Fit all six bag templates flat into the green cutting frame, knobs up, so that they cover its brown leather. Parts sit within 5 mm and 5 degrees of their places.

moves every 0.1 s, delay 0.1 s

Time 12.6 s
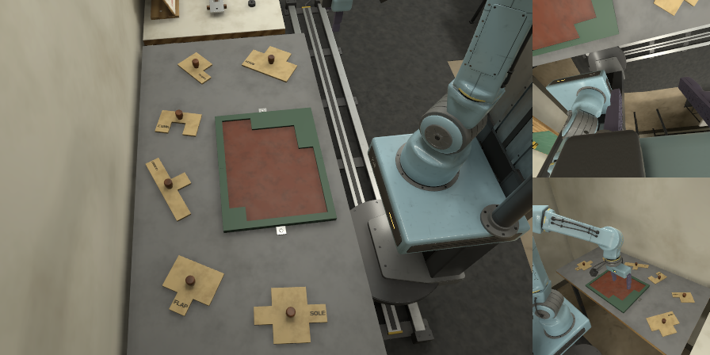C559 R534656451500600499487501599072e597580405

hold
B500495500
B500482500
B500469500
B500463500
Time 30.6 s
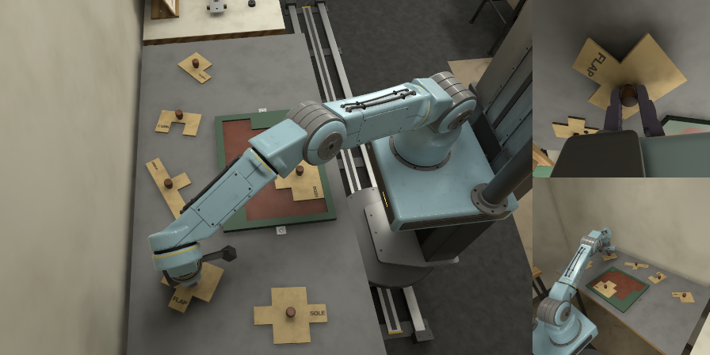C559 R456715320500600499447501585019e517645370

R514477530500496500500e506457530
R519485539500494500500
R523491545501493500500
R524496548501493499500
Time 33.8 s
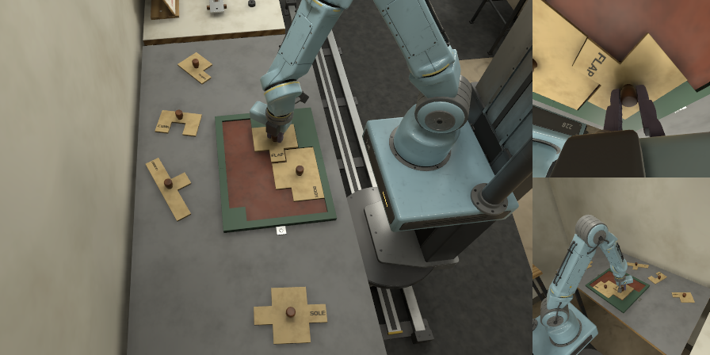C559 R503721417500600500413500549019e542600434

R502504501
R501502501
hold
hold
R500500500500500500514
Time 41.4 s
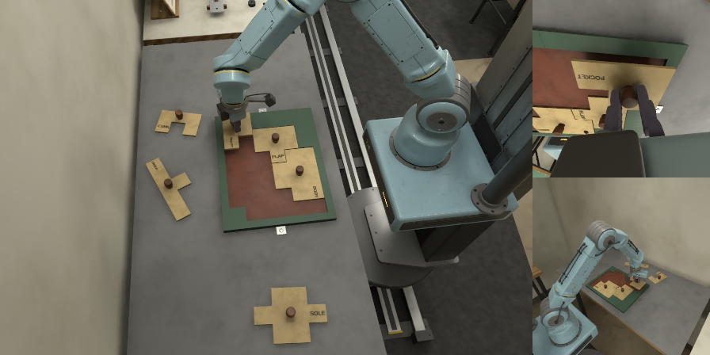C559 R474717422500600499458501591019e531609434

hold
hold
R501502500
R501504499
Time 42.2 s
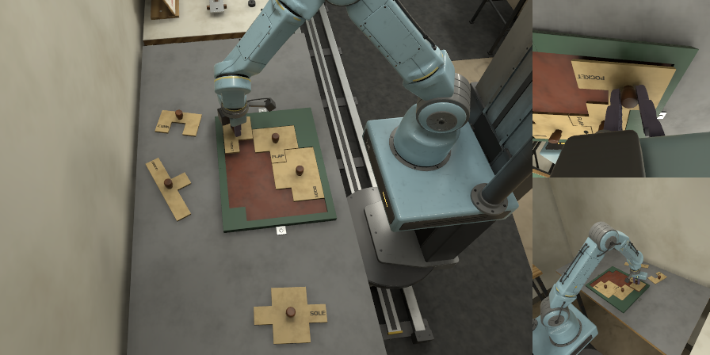C559 R475720422500600499458501591019e530609434

R500506500
R500504500
R500502500
hold
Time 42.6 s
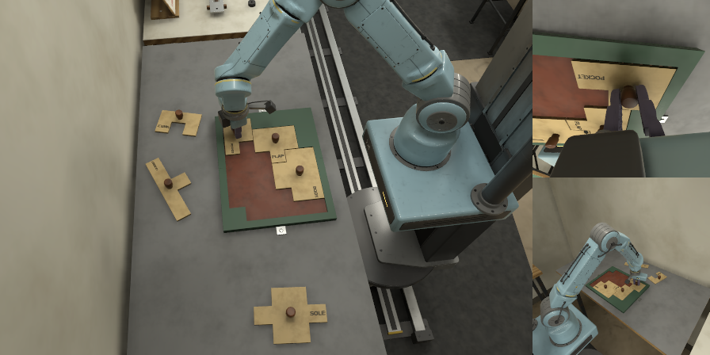C559 R475722422500600499458501591019e529611434

hold
R500501500500500500515
hold
hold
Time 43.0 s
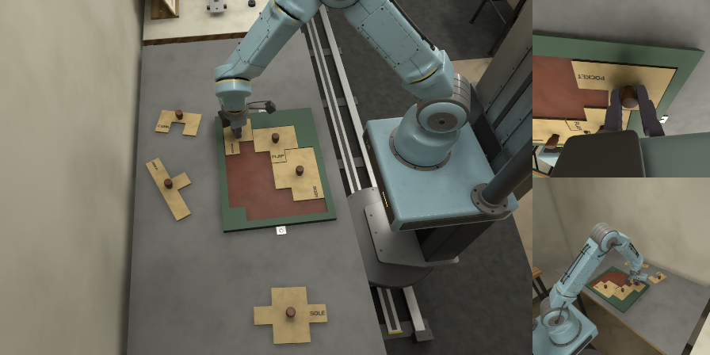C559 R475722422500600500458500591026e528611434

hold
hold
hold
R500497499
R501493497
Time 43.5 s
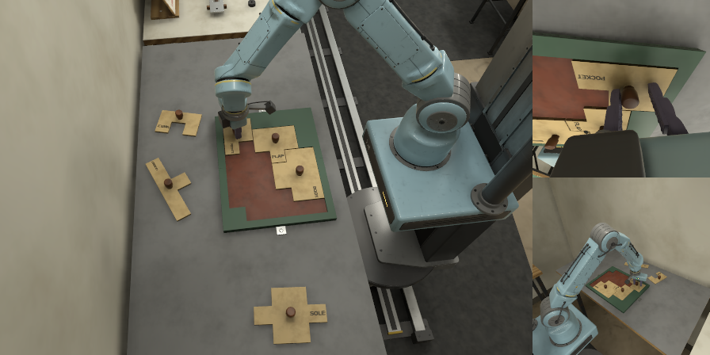C559 R475722422500600500458500591034e529611433

R501485497500499500500
R499477499500498500500
R491475504500493500500
R481481510500486500500
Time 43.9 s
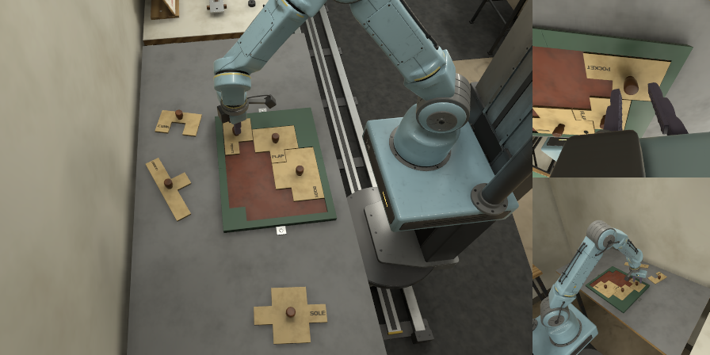C559 R473713422500600500453500588034e532607434

R469488515500481500500
R459494519500477500500
R454500521500474500500
R453505522500473500500
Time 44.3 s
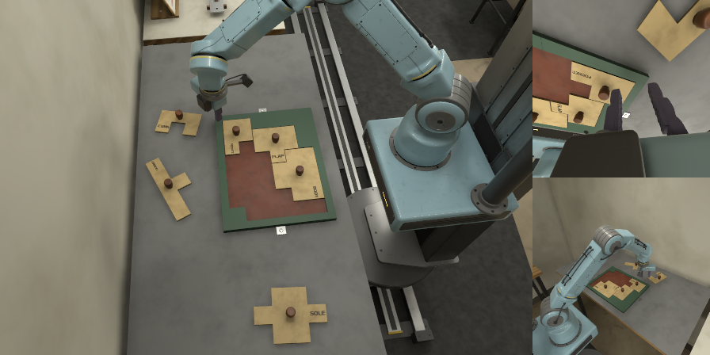C559 R457710429500600499426501568034e525616440

R455508522500474500500
R459511519500477500500
R468512515501481500500
R479510509501487501500
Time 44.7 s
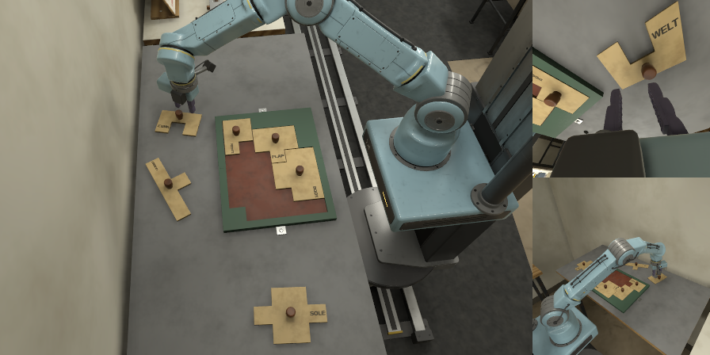C559 R439714438501600499408501538034e515633444

R487507505500493501500
hold
R499501500500499500500
hold
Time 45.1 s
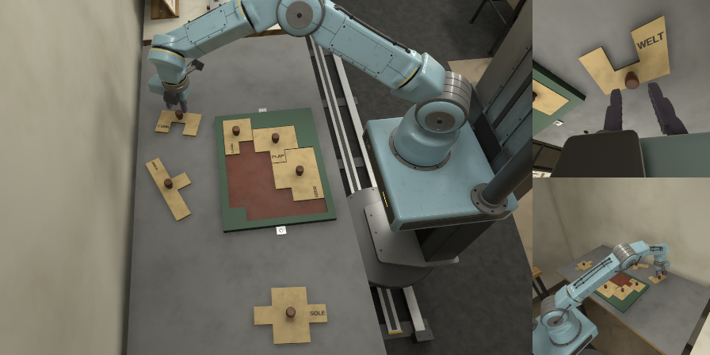C559 R436716439500600499405501532034e512637444

hold
R500504499
R500509499
R500515499
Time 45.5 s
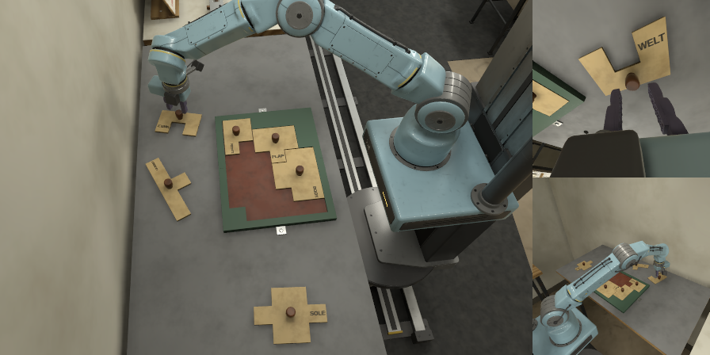C559 R436718439500600499405501532034e512638444

R499517500
R497514501
R496509501
R497504501
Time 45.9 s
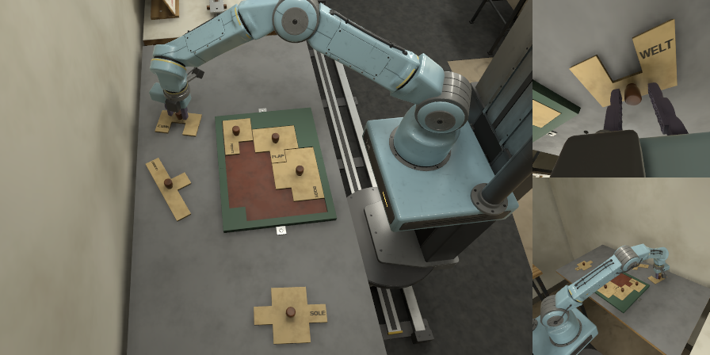C559 R435724439500600499405501532034e510641444

hold
hold
R500500500500500500476
hold
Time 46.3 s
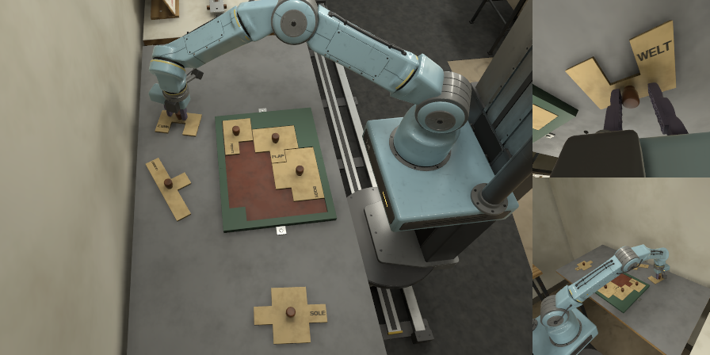C559 R435724439500600499405501532034e510642444

hold
hold
hold
hold
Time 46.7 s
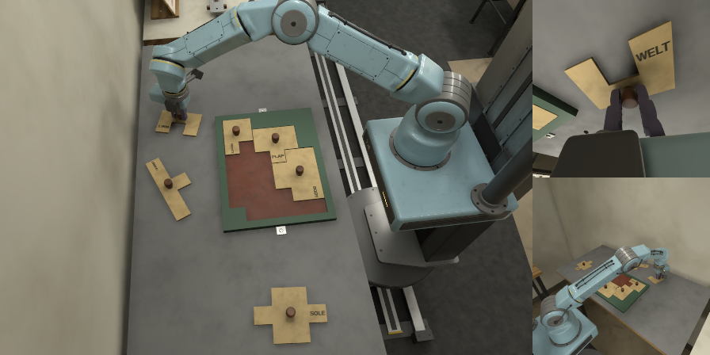C559 R435724439501600499405501532019e510642444

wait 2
R500493500e502498504
R500486500500501500500e504494503
R502477498500504500500
R504471494500508500500
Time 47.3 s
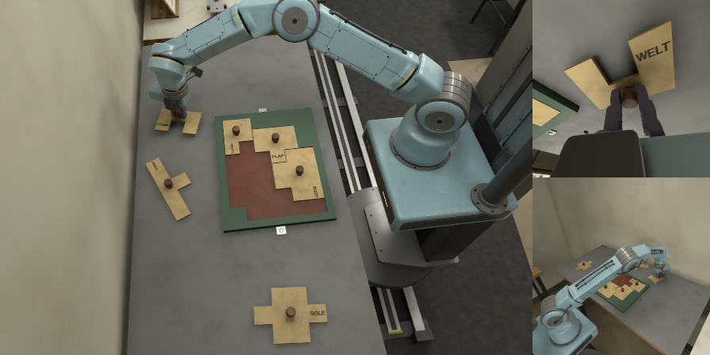C559 R435721439500600499405501533019e511641445

R508471489500514500500
R512477485500521500500
R516486479500527500500
R519492475500531500500
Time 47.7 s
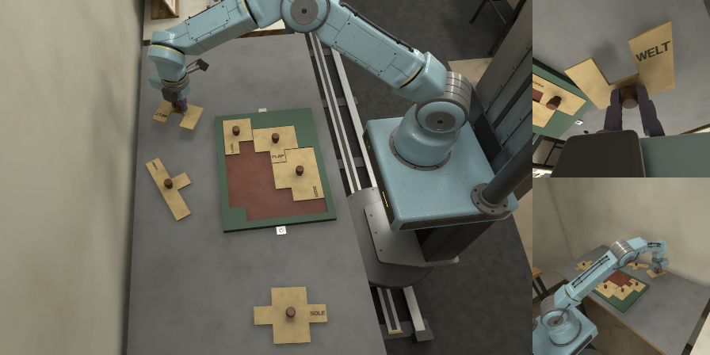C559 R439709434500600499417500556019e516628440

R520496473500533500500
R520498473500534500500
R521500473500534500500
R520500474500533500500
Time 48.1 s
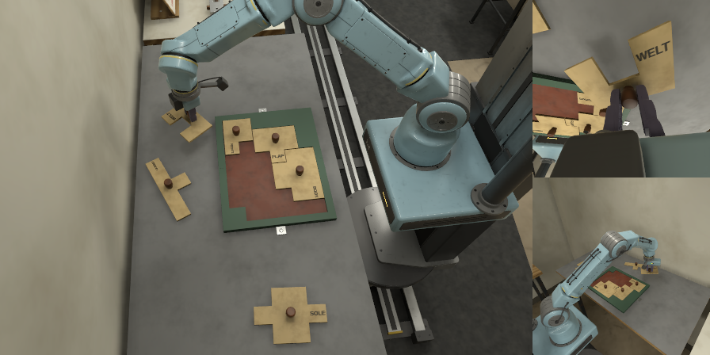C559 R448708422500600500455500589019e521619432

R520500474500533500500
R520499474500533500500
R520499473500534500500
R520500473499533500500
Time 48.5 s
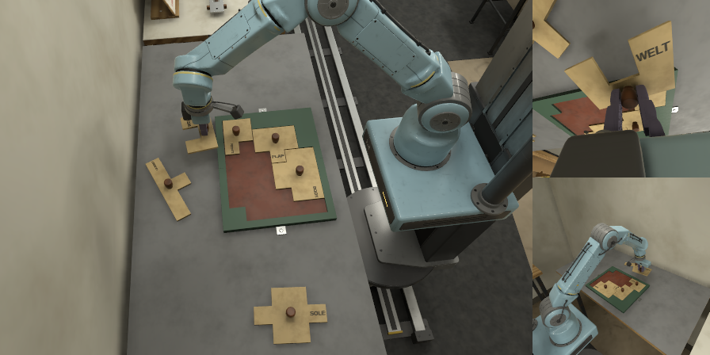C559 R456708412500600500498500600019e524614424

R521500474499533500500
R521499474500533500500
R521499473500534499500
R520500473500534499500e511492479
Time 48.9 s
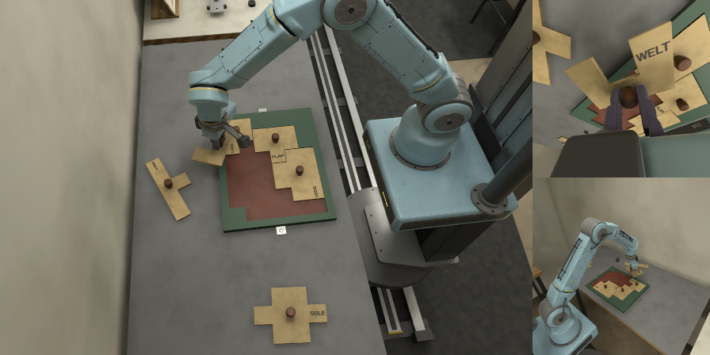C559 R466707399500600500553500585019e531607411

R519500474500533500500
R520500473499533500500
R521500473499533500500
R520500474500533500500
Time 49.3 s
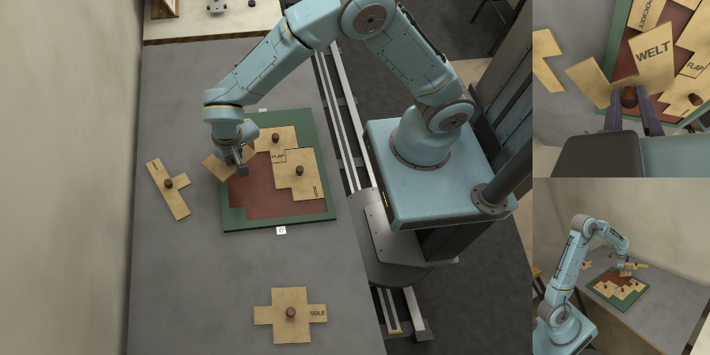C559 R475708387500600500587500549019e537604401

R518501475500532500500
R516503478499528500500
R513510484499522500500
R508517490500515500500
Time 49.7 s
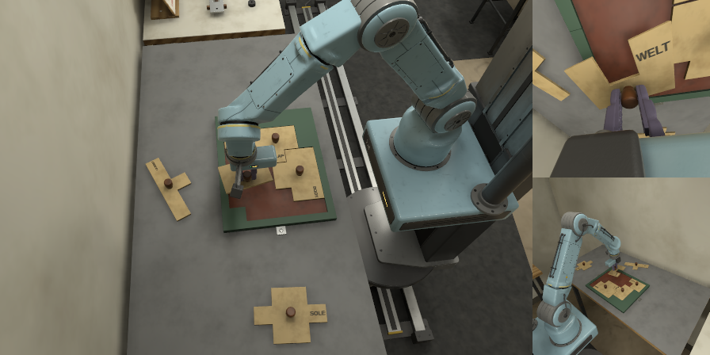C559 R482708378500600500600500510019e541602394

R504522494500509500500
R503521497
R501513499500501500500
R500504500
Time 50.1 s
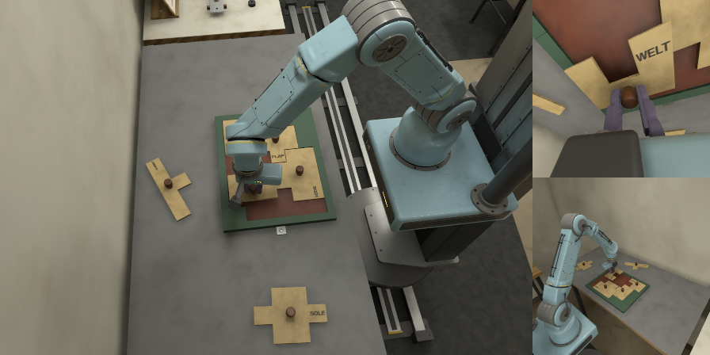C559 R485718375500600500600500494019e538606389

hold
hold
R499502500500500499500
R499504500
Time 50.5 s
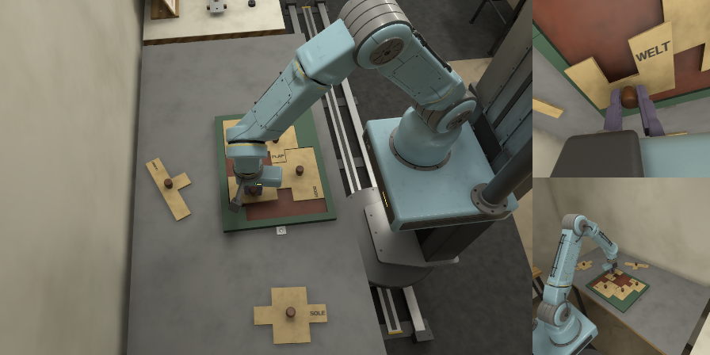C559 R485718375500600500600500494019e538606389

R499506499
R500506499
R500506500
R500506500
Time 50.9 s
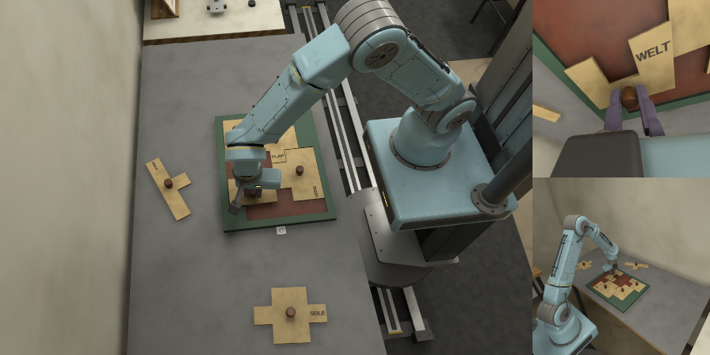C559 R484721375501600500600499494019e536608388

R499505500
R499504500
R499502500
hold
hold
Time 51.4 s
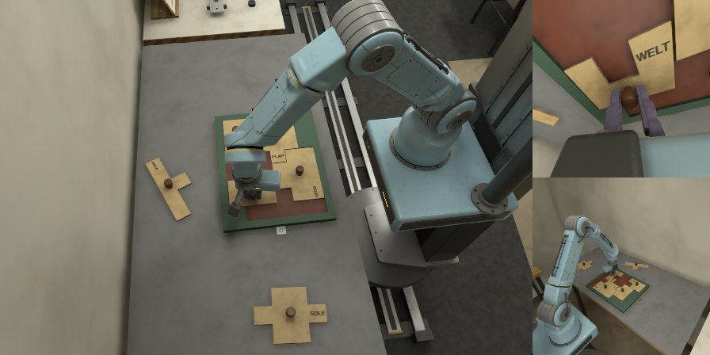C559 R484722375501600500600499494019e535609388

R500500500
hold
hold
hold
R500500500500500500514
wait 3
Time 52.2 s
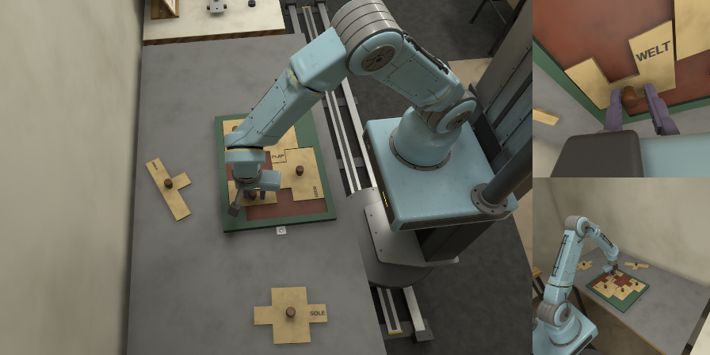C559 R484722375501600500600499494034e535609388

R499499500
R497495500
R496488501
R496479501
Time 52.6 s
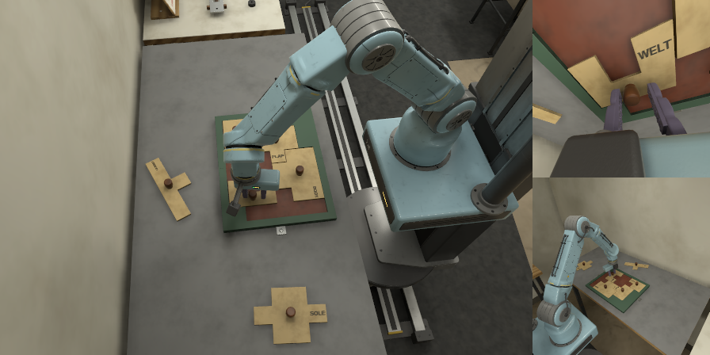C559 R483720375501600500600499494034e536608388

R493476501500499500500
R481479502500497500500
R468487505500496500500
R457494507500495500500
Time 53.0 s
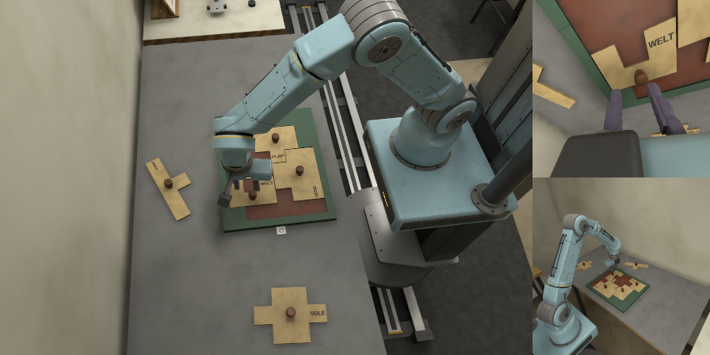C559 R477711375501600499600499496034e537606390

R450497508500494500500
R447500508500494500500
R447502507500494500500
R449504507500494500500
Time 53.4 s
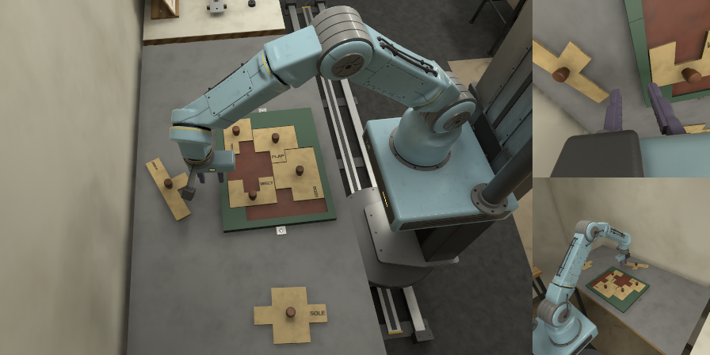C559 R455710379501600499600499505034e526617392

R451507507500495501500
R456510507500495501500
R461511506500495501500
R472510504500497501500
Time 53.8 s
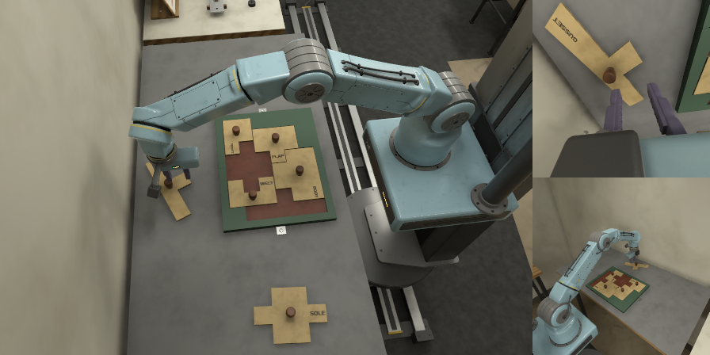C559 R433714382501600499599499514034e510640395

R483508502500498501500
R493503500
hold
hold
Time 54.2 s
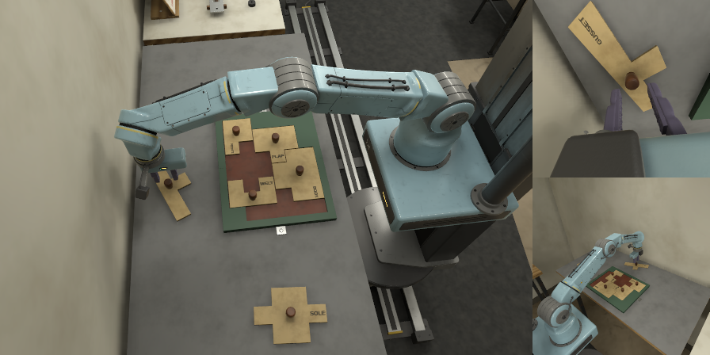C559 R428716382501600499599499516034e507647396

R500500500
R500502500
R500506500
R500511500
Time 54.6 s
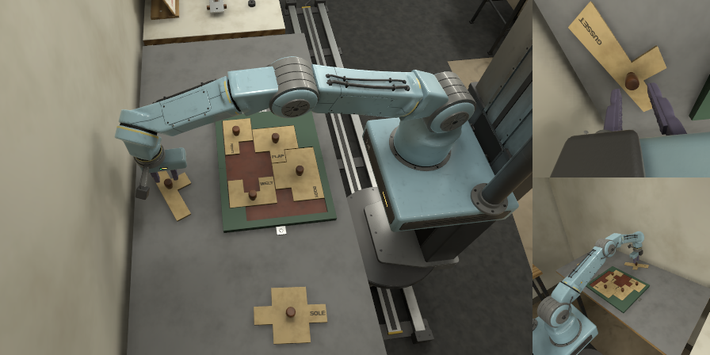C559 R428717382501600499599499516034e506648396

R500516500
R501516500
R504513501
R505507501
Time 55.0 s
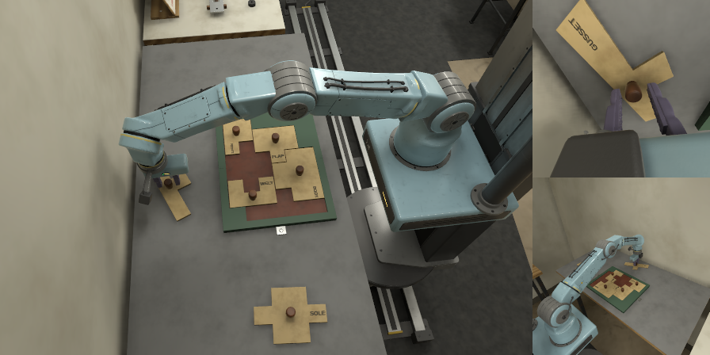C559 R429724383501600499599499516034e506649396

R503503500
hold
hold
R500500500500500500477
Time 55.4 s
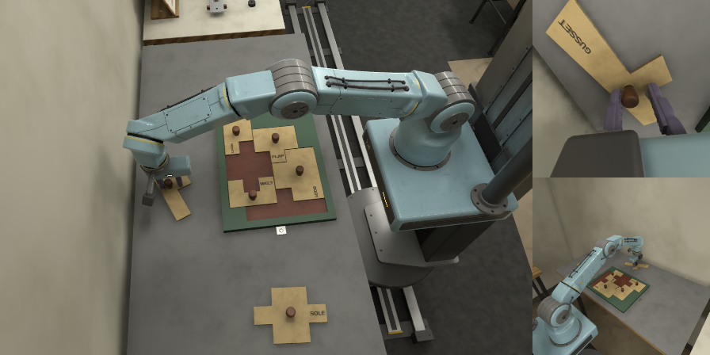C559 R430724382501600499599500516034e506648396

R500500500
hold
hold
hold
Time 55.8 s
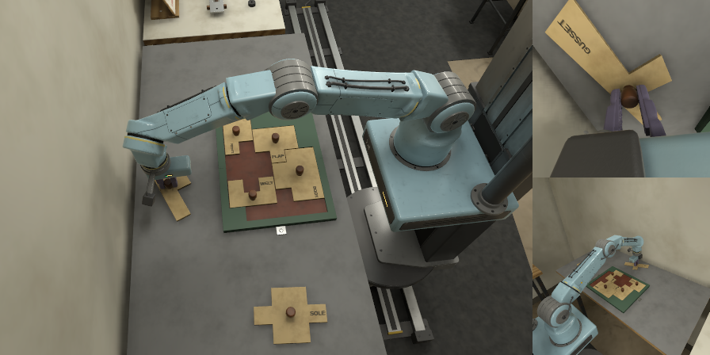C559 R430724382501600499599500516020e506648396

hold
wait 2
R500493500
R501486500
R505476499500497500500
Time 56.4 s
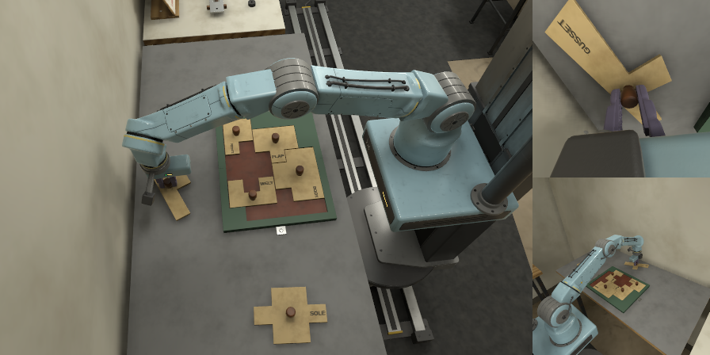C559 R430721382500600499599500516019e507647396

R511471498500494500500
R522471495500490500500
R534477492500486499500
R543485490500482499500e527454503
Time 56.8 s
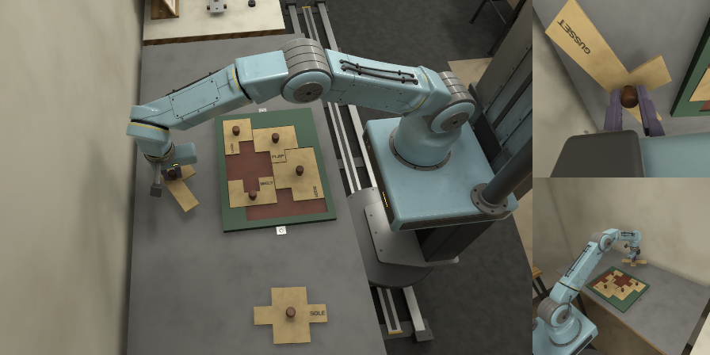C559 R439710380501600499595500530019e514631395

R548492489500480500500
R551496489500479500500
R556499487500477499500
R558499486500477499500
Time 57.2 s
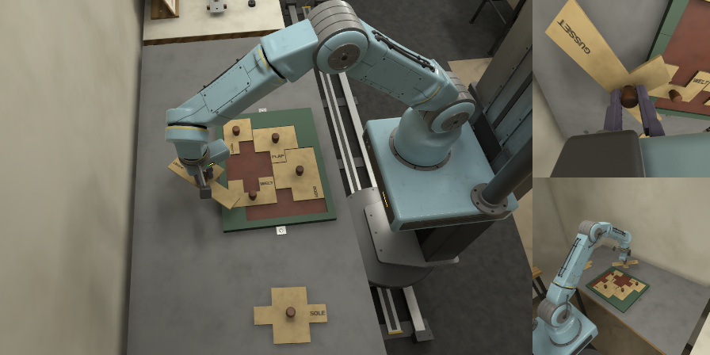C559 R462708376500600499580500560019e528613397

R557500486500477500500
R557500486501476500500
R558499487501476500500
R553500488500478499500
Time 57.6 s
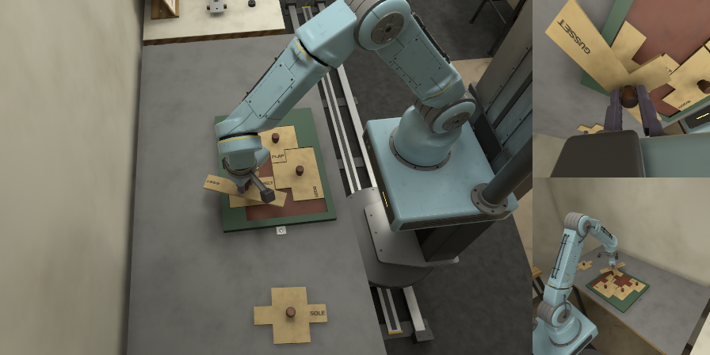C559 R488708370500600500554500584019e541601397

R549502489500479499500
R539508491500483499500
R527515493500488500500
R515520496500493500500
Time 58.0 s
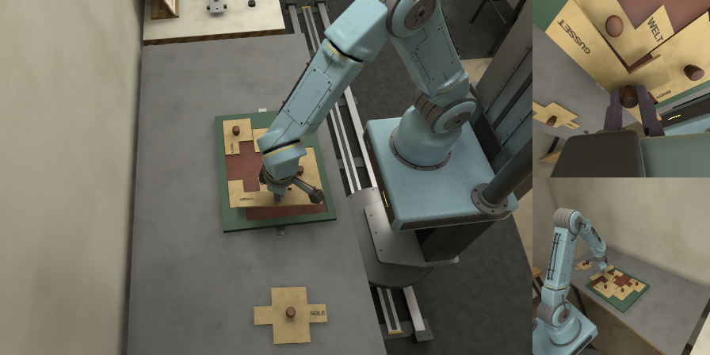C559 R505711366500600500530500595019e547597396

R508522498500496500500
R503516499
R501507500
hold
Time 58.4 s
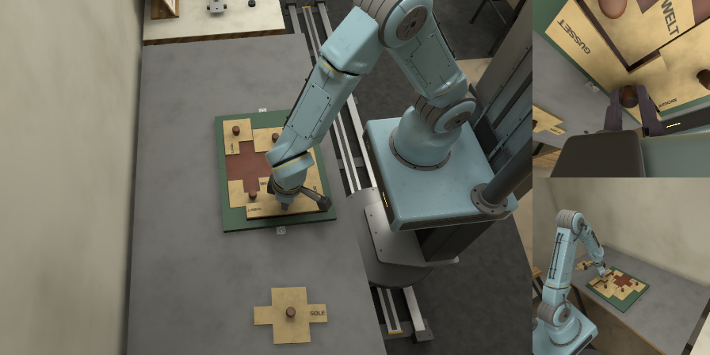C559 R507718365500600500527500596019e544600394

hold
R500502501
R500504502
R500505501
R500505500
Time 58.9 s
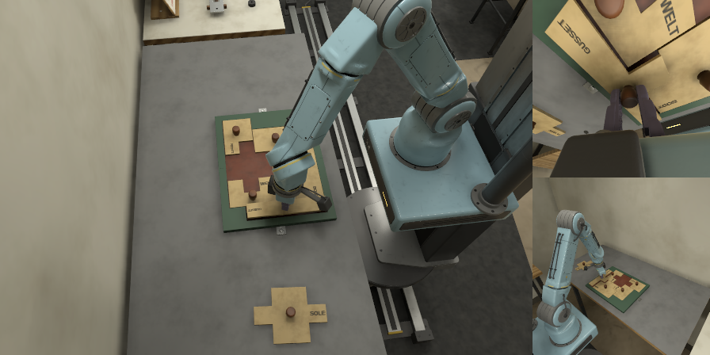C559 R507719366500600500527500596019e543600393

R500505500
R500505500
R500504499
R500504499
